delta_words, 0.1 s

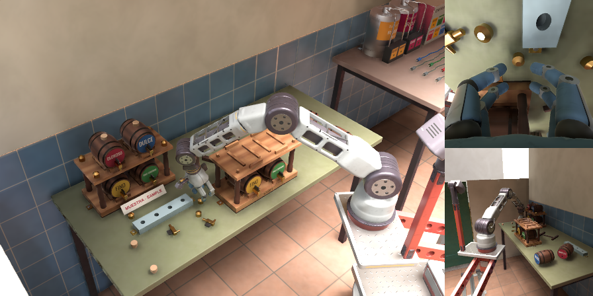R -73 1278 1304, 20 96 17, -64 0 77, 37, tips 18 -27 147, 18 26 146, -18 26 146, -18 -27 146. Base. Camera 1329, 0 63 78, 100 0 0

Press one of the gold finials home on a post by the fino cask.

R up 1 near 1 tipaway 0 close 1i500500500m500500501r500500500 B500500500
